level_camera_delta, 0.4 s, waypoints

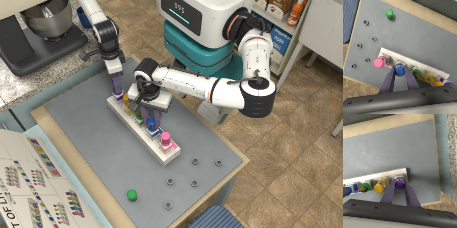R -200 884 744, 0 100 0, -36 0 93, 31. L -61 884 579, 0 100 0, -95 0 33, 31. Base. Camera 1019, 1 82 57, 100 -1 0

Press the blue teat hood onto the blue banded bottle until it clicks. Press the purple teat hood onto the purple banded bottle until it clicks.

R500507500500500500490 L500507500500500500469 B500500500
